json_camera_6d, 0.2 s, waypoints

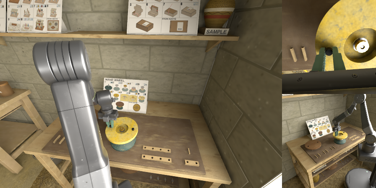R -199 205 763, 0 84 54, 99 7 -12, 15. Base. Camera 730, 0 -84 -54
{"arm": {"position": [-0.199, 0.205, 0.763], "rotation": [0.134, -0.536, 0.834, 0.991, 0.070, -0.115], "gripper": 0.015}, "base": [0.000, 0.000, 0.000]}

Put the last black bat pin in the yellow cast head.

{"arm": {"position": [-0.200, 0.207, 0.765], "rotation": [0.135, -0.536, 0.833, 0.991, 0.071, -0.115], "gripper": 0.009}, "base": [0.000, 0.000, 0.000]}
